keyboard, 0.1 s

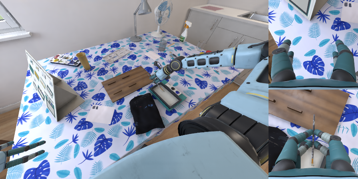R 141 482 472, -44 85 30, 56 0 83, 0, tips 19 -7 131, 19 9 130, -19 8 130, -19 -9 131. L -456 444 35, -1 86 50, 100 0 2, 112, tips 19 66 131, 19 -66 131, -19 -66 131, -19 66 131. Base. Head -26 52. Camera 566, 0 79 61, 100 0 0

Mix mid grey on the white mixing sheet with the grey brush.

R> a1 s3
